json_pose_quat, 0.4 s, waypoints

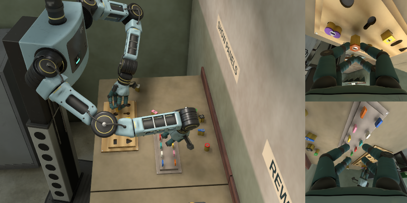R 527 -141 133, -29 32 -90, -75 -66 0, 27, tips 19 -22 131, 19 22 132, -19 21 131, -19 -21 131. L 224 64 73, -28 -31 -91, 75 -67 0, 16, tips 18 14 131, 19 -19 132, -19 -6 128, -19 4 128. Base. Camera 616 -1111 1255, -13 72 -68, 99 17 -1
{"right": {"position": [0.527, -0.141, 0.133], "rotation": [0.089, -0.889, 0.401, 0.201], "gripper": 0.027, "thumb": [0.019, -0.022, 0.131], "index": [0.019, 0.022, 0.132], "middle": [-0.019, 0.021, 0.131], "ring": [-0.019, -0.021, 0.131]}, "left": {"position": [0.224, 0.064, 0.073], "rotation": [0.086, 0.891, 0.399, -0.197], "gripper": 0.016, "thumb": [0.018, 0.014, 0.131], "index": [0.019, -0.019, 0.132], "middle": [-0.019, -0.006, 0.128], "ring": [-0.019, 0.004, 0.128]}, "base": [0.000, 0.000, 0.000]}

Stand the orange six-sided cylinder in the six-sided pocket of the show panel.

{"left": {"position": [0.211, 0.054, 0.066], "rotation": [0.077, 0.908, 0.360, -0.201], "gripper": 0.001, "thumb": [0.018, -0.005, 0.122], "index": [0.019, 0.013, 0.116], "middle": [-0.019, 0.012, 0.116], "ring": [-0.019, -0.015, 0.116]}}
